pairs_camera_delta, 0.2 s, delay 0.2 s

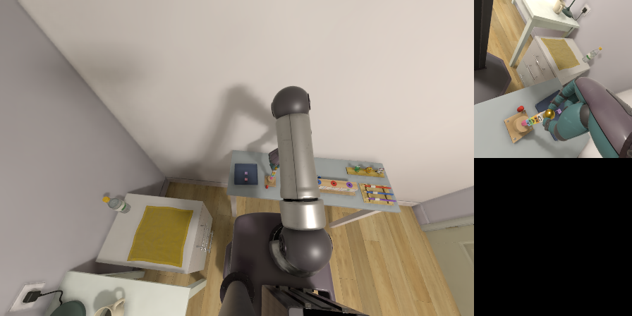R 208 52 914, 1 52 86, -88 42 -24, 6, tips 15 31 124, 16 59 125, 7 45 63, -10 43 55, -22 42 51. Base. Head 5 59. Camera 997, 0 -52 -85

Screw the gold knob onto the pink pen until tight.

position x=+2 y=-2 z=+2 rotation rx=+0.4 ry=+31.1 rz=+52.6 grip=-6 thumb thumb_x=+4 thumb_y=+20 thumb_z=-7 index index_x=+3 index_y=-17 index_z=-7 middle middle_x=+0 middle_y=+0 middle_z=+0 ring ring_x=+0 ring_y=+0 ring_z=+0 little little_x=+0 little_y=+0 little_z=+0
